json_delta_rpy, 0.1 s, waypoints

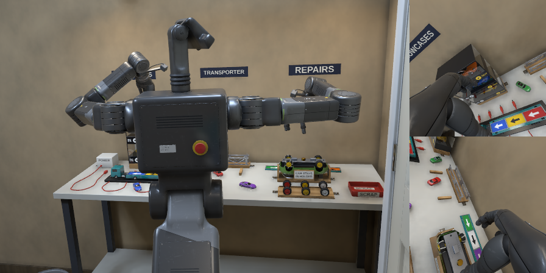R 449 -445 234, -7 0 -100, 84 53 -5, 90, tips 15 -7 124, 24 96 126, 6 101 125, -10 40 67, -21 39 60. L 475 194 365, 0 0 -100, -100 0 0, 96, tips 15 12 123, 21 -106 124, 4 -106 125, -13 -107 122, -28 -104 102. Base. Camera -1241 -144 669, 96 6 -26, 5 -100 -5

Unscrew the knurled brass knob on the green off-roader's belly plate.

{"right": {"position": {"x": -0.1, "y": -7.1, "z": -17.5}, "rotation": {"roll": -0.2, "pitch": -0.8, "yaw": -13.8}, "grip": 0.64, "thumb": {"thumb_x": 0.0, "thumb_y": 15.9, "thumb_z": 0.2}, "index": {"index_x": -0.2, "index_y": -15.2, "index_z": 0.1}, "middle": {"middle_x": 0.0, "middle_y": -16.3, "middle_z": 0.0}, "ring": {"ring_x": 0.0, "ring_y": 0.0, "ring_z": -0.3}, "little": {"little_x": 0.4, "little_y": 0.1, "little_z": -0.5}}, "left": {"position": {"x": 0.1, "y": -0.1, "z": 0.0}, "rotation": {"roll": 0.0, "pitch": -0.2, "yaw": 0.0}}, "base": {"forward": -0.2, "left": -0.1, "turn_left": 0.0}}
